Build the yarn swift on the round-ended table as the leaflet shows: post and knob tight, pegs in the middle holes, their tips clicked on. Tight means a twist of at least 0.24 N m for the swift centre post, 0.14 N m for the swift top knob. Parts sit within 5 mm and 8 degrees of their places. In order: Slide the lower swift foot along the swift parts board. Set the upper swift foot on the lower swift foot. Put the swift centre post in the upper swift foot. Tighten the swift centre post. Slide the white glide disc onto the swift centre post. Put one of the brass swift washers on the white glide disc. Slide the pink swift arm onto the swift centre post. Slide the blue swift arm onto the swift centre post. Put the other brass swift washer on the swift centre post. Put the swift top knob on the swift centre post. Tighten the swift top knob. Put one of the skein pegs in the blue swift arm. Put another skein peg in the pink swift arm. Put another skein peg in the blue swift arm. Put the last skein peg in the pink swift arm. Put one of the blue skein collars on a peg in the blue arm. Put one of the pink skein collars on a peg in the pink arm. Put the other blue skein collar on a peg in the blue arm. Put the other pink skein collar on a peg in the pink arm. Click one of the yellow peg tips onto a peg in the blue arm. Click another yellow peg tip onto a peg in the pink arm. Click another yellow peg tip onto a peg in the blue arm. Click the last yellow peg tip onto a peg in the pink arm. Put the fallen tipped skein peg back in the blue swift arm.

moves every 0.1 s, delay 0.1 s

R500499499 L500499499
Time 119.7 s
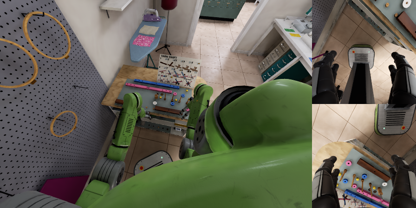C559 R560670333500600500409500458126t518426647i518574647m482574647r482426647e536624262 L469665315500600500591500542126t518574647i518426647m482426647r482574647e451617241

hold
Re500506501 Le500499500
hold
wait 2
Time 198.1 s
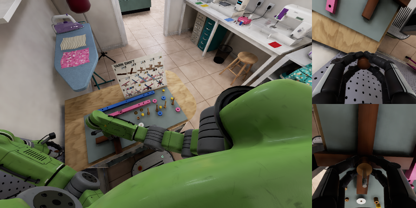C559 R424679296500600500455500590019t518482647i518518646m482518647r482482647e498617274 L370644261500600500574500433000t519505646i518492645m482487647r482512646e433609228

Rt500505500i500495500m500495500r500505500
Rt500505500m500495500r500505500
Rt500505500i500495500m500495500r500506500
Rt500505500i500495500m500499500r500506500
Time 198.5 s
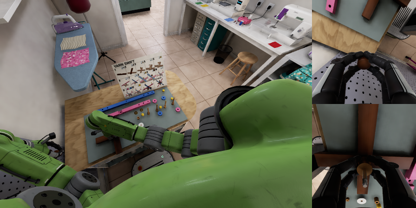C559 R423679296500600500456500590009t518488647i518513647m482513647r482488647e498617274 L370644261500600500574500433000t519505646i518492645m482487647r482512646e433609228

R501500500500504500500t500505500i500495500r500506500
R501500500500524500500t500500499i500494500r500506500
R501500500500546500500i500494499r500506499
R501501500500558500500t500502499i500496499m500498499r500503498
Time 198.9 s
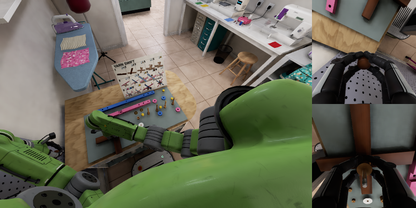C559 R423679296500600500488500599005t518489647i518510648m482514647r482492648e497618274 L370644261500600500574500433000t519505646i518492645m482487647r482512646e433609228

R501501500500560500500t500507498i500494497m500493497r500507496
R501501500500559500500t500510497i500489494m500488495r500513494
R502501500500559500500t500510496i500485493m500486494r500517492
R502501500500560500500r500516493
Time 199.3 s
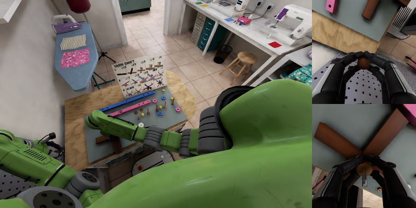C559 R423680297500600500567500574000t519494646i518509647m482510646r482491647e497620274 L370644261500600500574500433000t519505646i518492645m482487647r482512646e433609228

R502501500500560500500
R502501500500560500500
R502501500501560500500i500486494
R502501500501560499500
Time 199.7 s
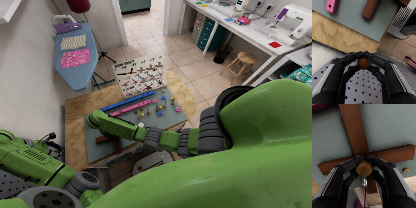C559 R423680297500600500600500496000t519494646i518509647m482510646r482491647e497622274 L370644261500600500574500433000t519505646i518492645m482487647r482512646e433609228

R502501500500559499500
R502501500500559500500
R503501500500559500500
R503501500500560499500
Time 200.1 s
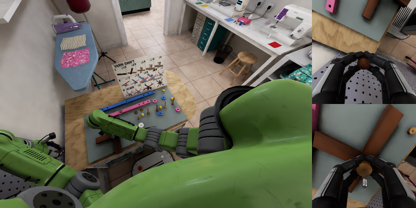C559 R423680297500600500563500422000t519495646i518509647m482510646r482491647e497624274 L370644261500600500574500433000t519505646i518492645m482487647r482512646e433609228

R502501499500560499500
R502501499500560499500
R502501499500560500500
R502501499499559500500
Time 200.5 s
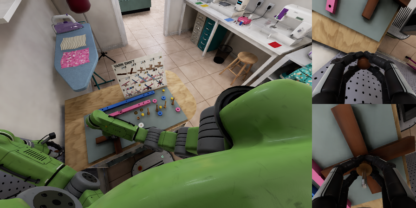C559 R424680297500600500481500402000t519495645i518509647m482510646r482491647e497626274 L370644261500600500574500433000t519505646i518492645m482487647r482512646e433609228

R502501499499559500500
R502501499499560499500
R502501499499560499500
R502501499500559500500
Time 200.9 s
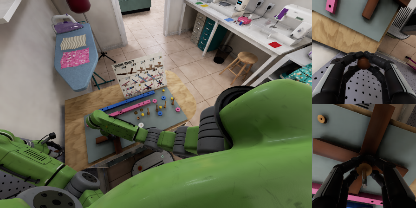C559 R424680297500600500413500450000t519495645i518509647m482510646r482491647e497627274 L370644261500600500574500433000t519505646i518492645m482487647r482512646e433609228

R501501498500559500500
R501501499499560500500
R501501499499560500500
R501501499499560500500
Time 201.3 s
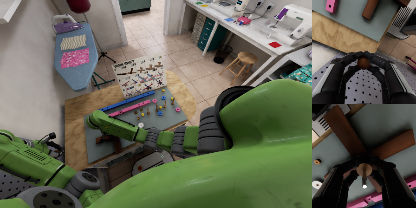C559 R423680297500600500406500534000t519495645i518509647m482510646r482491647e497628274 L370644261500600500574500433000t519505646i518492645m482487647r482512646e433609228

R501501499500555500500
R501501499500535501500
R501501499500514501500
hold
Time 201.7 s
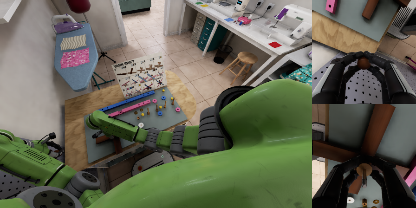C559 R423680296499600500436500577000t519495645i518509647m482510646r482491647e497629274 L370644261500600500574500433000t519505646i518492645m482487647r482512646e433609228

hold
R501499500500500500500
hold
hold
hold
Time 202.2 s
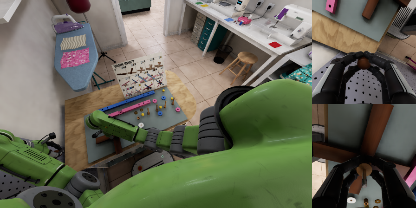C559 R424680296500600500437500577000t519495645i518509647m482510646r482491647e497629274 L370644261500600500574500433000t519505646i518492645m482487647r482512646e433609228

R501500499
R501501499t499503498i500490495m500492496r500512494
Rt499496500i500499498m500500499r500502497
R501501499500495500500t499489501i500507500m500506501r500493499
R501500499500475500500t499488501i500508500m500507501r500491500
R502499499500454501500t499490501i500509501m500508501r500491501
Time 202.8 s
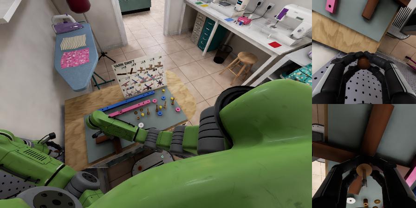C559 R424680296500600500432500573009t519487646i518512646m482513646r482488646e497629274 L370644261500600500574500433000t519505646i518492645m482487647r482512646e433609228

R502499500500442501500t500497501m500505501
R501499500500440500500i500501500m500501500r500499500
R500499500500440500500t500501500
R501500500500440500500
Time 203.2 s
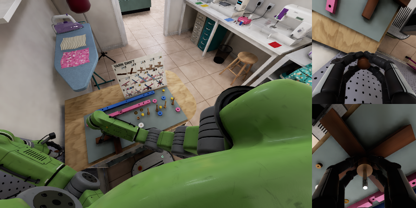C559 R423680296500600500400500500020t518482647i518518647m482518647r482482647e497628274 L370644261500600500574500433000t519505646i518492645m482487647r482512646e433609228

R501499500500440500500
R501499500501440500500
R501499500501440500500
R501500499500439500500
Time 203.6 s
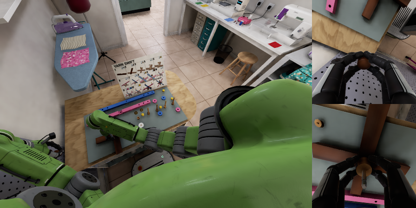C559 R424680297500600500436500424019t518482647i518518647m482518647r482482647e497627274 L370644261500600500574500433000t519505646i518492645m482487647r482512646e433609228

R501499499500439500500
R501499500500440500500
R501499500500440500500
R501499499500440500500
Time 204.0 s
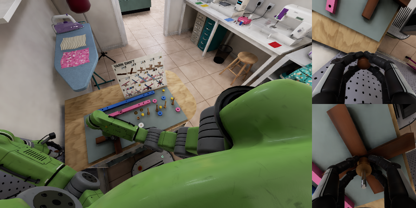C559 R424680297500600500518500402019t518482647i518518647m482518647r482482647e497625274 L370644261500600500574500433000t519505646i518492645m482487647r482512646e433609228

R501499499500440501500
R501499500500440501500
R501499500500440500500
R501499500500440500500
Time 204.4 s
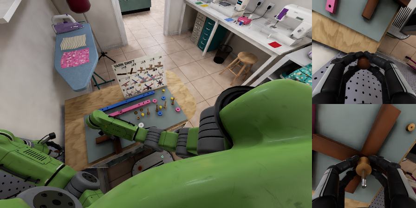C559 R424680297500600499587500450019t518482647i518518647m482518647r482482647e497624274 L370644261500600500574500433000t519505646i518492645m482487647r482512646e433609228

R501499499500440501500
R501499499500440501500
R501499500501440501500
R501499500501444501500
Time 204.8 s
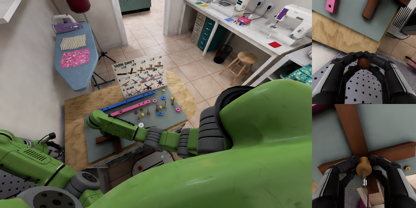C559 R423680296500600499594500534019t518482647i518518647m482518647r482482647e497622274 L370644261500600500574500433000t519505646i518492645m482487647r482512646e433609228

R502500499500464500500
R501499499500486500500
R501499500
R501499500500500500500
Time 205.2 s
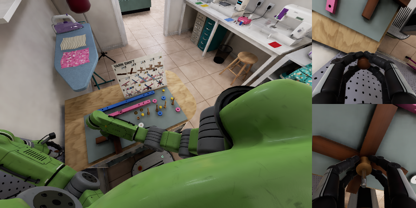C559 R423680296500600500571500570019t518482647i518518647m482518647r482482647e497621274 L370644261500600500574500433000t519505646i518492645m482487647r482512646e433609228

hold
hold
Rt500503500i500497500m500497500r500503500
Rt500505500i500495500m500495500r500505500
Rt500505500r500505500
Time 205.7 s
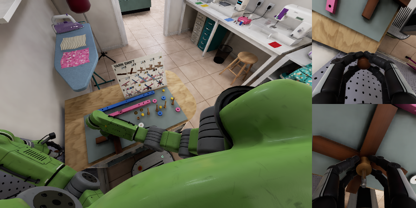C559 R424680296500600500571500570016t518484647i518516647m482517647r482483647e497621274 L370644261500600500574500433000t519505646i518492645m482487647r482512646e433609228

Rt500505500i500495500m500495500r500505500
Rt500501500i500495500m500495500r500505500
R501500500500504500500i500498500m500495500r500505500
R501500499500522500500i500500499m500495500r500506500
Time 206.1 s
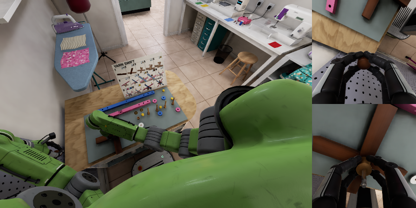C559 R424680296500600500572500570008t518488647i518512647m482511647r482489647e497621274 L370644261500600500574500433000t519505646i518492645m482487647r482512646e433609228

R501500499500541500500m500494500r500506500
R501500500500552500500t500503499i500496499m500497499r500502499
R501501500500554500500t500507497i500491497m500493496r500506496
R501501500500554500500t500510496i500486495m500488494r500511494
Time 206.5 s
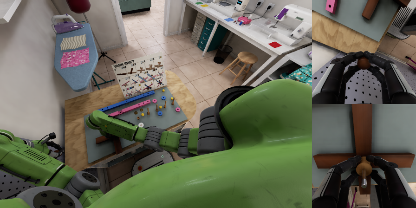C559 R423680296500600499598500518008t518487647i518512646m482508647r482493647e497623274 L370644261500600500574500433000t519505646i518492645m482487647r482512646e433609228

R501500500500554500500t500510496i500485494m500488494r500513494
R501500501500553500500
R501500501500553500500
R501500501500554500500i500486494
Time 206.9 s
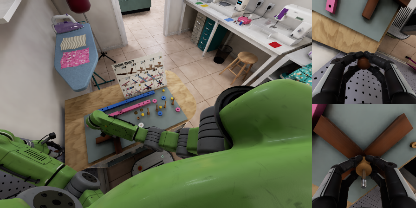C559 R423680297500600499583500444005t519490646i518511646m482507646r482492647e497624274 L370644261500600500574500433000t519505646i518492645m482487647r482512646e433609228

R501500500500554500500
R501500500500554500500
R501500500500550500500
R502500500500532500500
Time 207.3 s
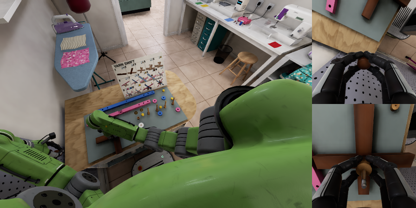C559 R423680297499600499520499402004t519491646i518511646m482507646r482492646e497626274 L370644261500600500574500433000t519505646i518492645m482487647r482512646e433609228

R502500500500513500500
hold
hold
R502500500500501500500t499509496i500484493m500487493r500515492
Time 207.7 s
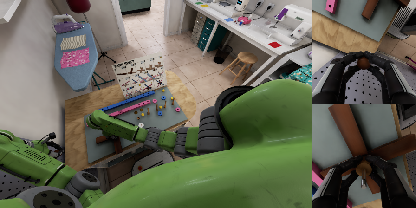C559 R423680297499600499500499400004t519491646i518511646m482507646r482492646e497626274 L370644261500600500574500433000t519505646i518492645m482487647r482512646e434609228

R502502500500509500500t499511495i500480491m500483491r500518491
R501503500500518500500r500519490
R501504500501523500500
R501504500500524499500
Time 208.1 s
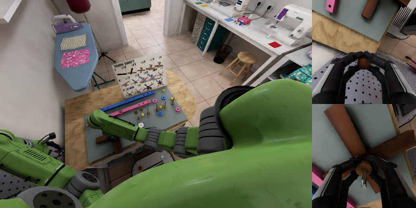C559 R423680297499600499483499401004t519491646i518511646m482507646r482492646e497626275 L369644261500600500574500433000t519505646i518492645m482487647r482512646e433609228

R502504500500524499500
R502504500500525500500
R502504499500525500500
R502503499500524500500
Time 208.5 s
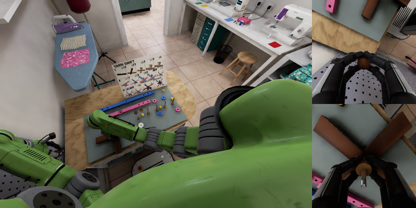C559 R423680297499600500450499413004t519491646i518511646m482506646r482492646e497627275 L369644261500600500574500433000t519505646i518492645m482487647r482512646e433609228

R502503499500524499500
R502504499500523499500
R502504499500518500500
R502503499500512500500
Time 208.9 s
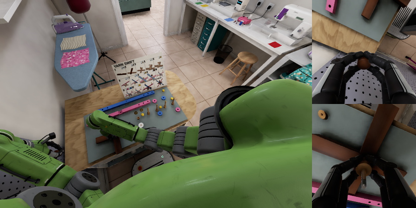C559 R423680297499600500425500434004t519491646i518511646m482506646r482492646e497627275 L369644261500600500574500433000t519505646i518492645m482487647r482512646e433609228

R502503499499509500500
R502504499499509499500
R502504499500509499500
R501499500500497500500
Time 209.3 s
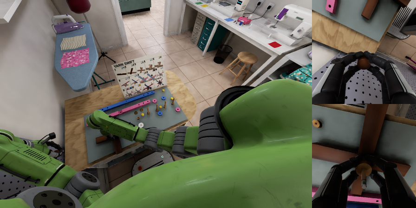C559 R423680297499600500417499444004t519491646i518511646m482506646r482492646e497627275 L369644261500600500574500433000t519505646i518492645m482487647r482512646e433609228

hold
hold
hold
hold
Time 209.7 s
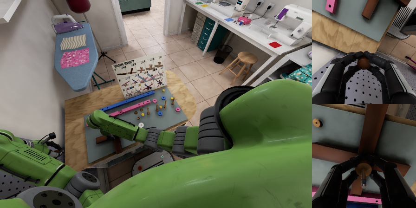C559 R423680297499600500419499441003t520491646i518511646m482505646r482493646e497627274 L370644261500600500574500433000t519505646i518492645m482487647r482512646e433609228

R501501499500502500500t499507497i500485494m500490495r500513494
R501502499500506500500
R501503499500507500500t499508496i500485493m500489494r500514493
Rt499509495i500483492m500487493r500516492
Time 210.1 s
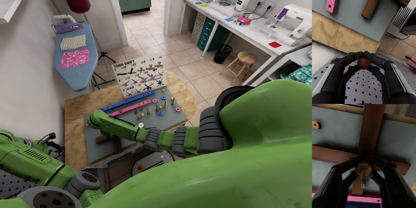C559 R423681297499600500416499446004t520491646i518510646m482505646r482493646e497627275 L369644261500600500574500433000t519505646i518492645m482487647r482512646e433609228

R501503499500502500500t499511495i500481491m500485492r500518491
Rt499511494m500484491
hold
R501503500500503499500i500480491
R501503500500507499500
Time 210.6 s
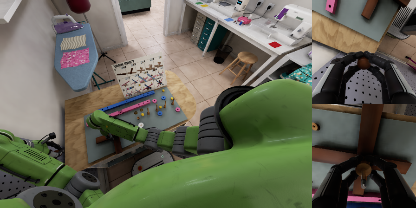C559 R423681297499600500415499447003t520491645i518510646m482505645r482493646e497627275 L369644261500600500574500433000t519505646i518492645m482487647r482512646e433609228

R501503499500508500500
R502503499500506500500
hold
hold
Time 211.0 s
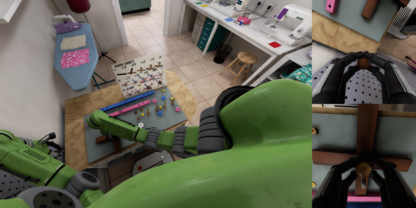C559 R423680297498600500412499453003t520491645i518510646m482505645r482493646e497628274 L369644261500600500574500433000t519505646i518492645m482487647r482512646e433609228

hold
R501503499500505500500
R501504499500509500500
hold
R502504500499504499500
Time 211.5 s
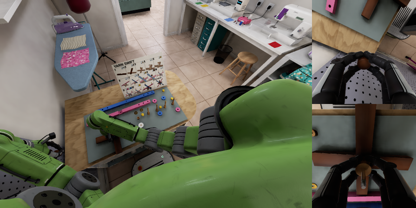C559 R423681297498600500409498459003t520491645i518510646m482504645r482492646e497628275 L369644261500600500574500433000t519505646i518492645m482487647r482512646e433609228

hold
hold
R501500500500500500500
hold
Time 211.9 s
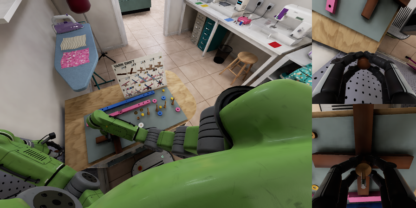C559 R423681297498600500408499460003t520491645i518510646m482504645r482493646e497628275 L369644261500600500574500433000t519505646i518492645m482487647r482512646e433609228

hold
hold
R501499500500500500500
hold
hold
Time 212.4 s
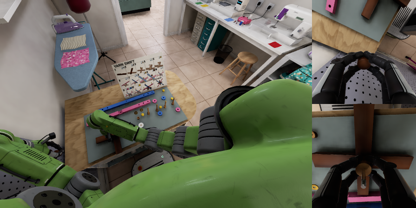C559 R423680297498600500409498459003t520491645i518510646m482504645r482493646e497628275 L370644261500600500574500433000t519505646i518492645m482487647r482512646e433609228

hold
R501500500t499511495m500486492
R501501499500502500500t499508496i500484492m500490494r500514492
R501503499500503500500t499498499i500497497m500504498r500500497
Rt499487501i500511500m500518501r500485500
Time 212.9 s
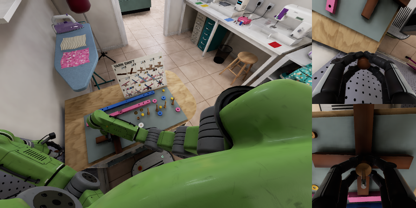C559 R423681297498600500408498460004t520490645i518510646m482505644r482492645e497628275 L370644261500600500574500433000t519505646i518492645m482487647r482512646e433609228

R502503499500501499500t499485501i500515501m500521502r500482501
Rt499486502i500517502m500518503r500480503
Rt499491501i500508501m500508501r500491501
Rt499494501i500505501r500495501
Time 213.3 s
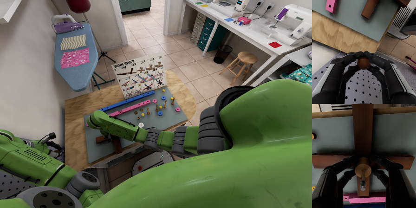C559 R423681297499600500408499461034t519475646i518525647m482525646r482475646e497628275 L370644261500600500574500433000t519505646i518492645m482487647r482512646e433609228

Ri500502500
R502499500t500496501i500504500m500501500r500496501
R502489500r500495501
R502475500t500498500i500501500
R503461500t500502499i500499500r500500499
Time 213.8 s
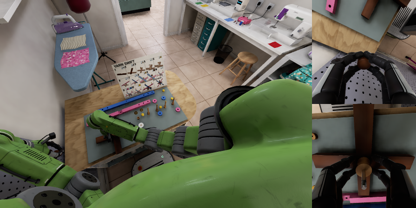C559 R423678297499600500408499461042t518470647i518529647m482526646r482471647e497627275 L370644261500600500574500433000t519505646i518492645m482487647r482512646e433609228

R509455502r500502499
R523461508t500502500r500502500
R538474514500500499500
R548487517t500501500
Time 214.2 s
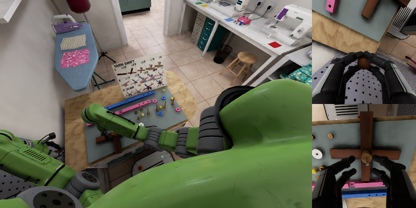C559 R430662299498600500408498461039t518472647i518527647m482527646r482472647e502624275 L370644261500600500574500433000t519505646i518492645m482487647r482512646e434609228

R552495518
R552500519
R552501519
R552505518
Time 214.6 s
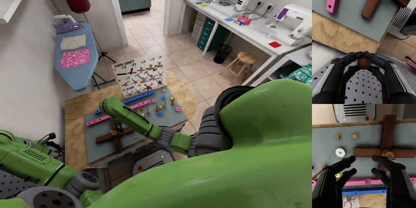C559 R450660307498600500408498461038t518473646i518527647m482527646r482473647e516626273 L369644261500600500574500433000t519505646i518492645m482487647r482512646e433609228

R549511517
R537524513501500498500
R523535508
R511534503
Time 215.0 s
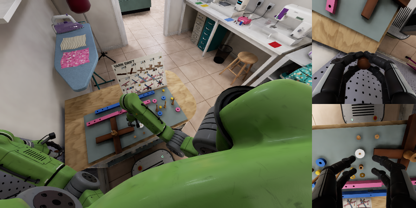C559 R467667313499600500408499461038t518473646i518527647m482527646r482473647e526631270 L369644261500600500574500433000t519505646i518492645m482487647r482512646e433609228

R504524501
R501513500
R501506499500500500500
hold
